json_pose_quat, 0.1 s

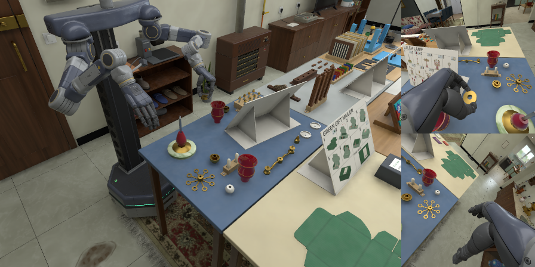R 546 -258 351, 1 -1 -100, 100 0 1, 96, tips 15 -12 123, 21 106 124, 4 106 125, -13 107 122, -28 104 102. L 502 134 260, 17 -42 -89, -92 -39 0, 16, tips 15 -24 124, 15 -66 125, 6 -45 63, -10 -42 56, -22 -42 51. Base. Camera 1230 -719 917, -52 58 -63, 75 66 0
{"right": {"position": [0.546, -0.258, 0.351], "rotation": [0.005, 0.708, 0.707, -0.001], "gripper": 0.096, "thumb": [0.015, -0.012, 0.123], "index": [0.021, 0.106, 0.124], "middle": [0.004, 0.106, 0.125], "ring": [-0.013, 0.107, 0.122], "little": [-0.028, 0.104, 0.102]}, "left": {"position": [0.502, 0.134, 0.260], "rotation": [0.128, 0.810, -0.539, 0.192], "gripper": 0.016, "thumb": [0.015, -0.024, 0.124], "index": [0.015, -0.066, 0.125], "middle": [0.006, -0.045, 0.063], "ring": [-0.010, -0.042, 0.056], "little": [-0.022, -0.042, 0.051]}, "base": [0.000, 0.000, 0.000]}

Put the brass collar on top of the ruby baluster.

{"right": {"position": [0.546, -0.259, 0.351], "rotation": [0.005, 0.708, 0.706, -0.001]}, "left": {"position": [0.499, 0.079, 0.261], "rotation": [0.133, 0.799, -0.553, 0.195], "gripper": 0.001, "thumb": [0.016, -0.038, 0.121], "index": [0.017, -0.053, 0.122], "middle": [0.007, -0.045, 0.063], "ring": [-0.011, -0.042, 0.057]}}
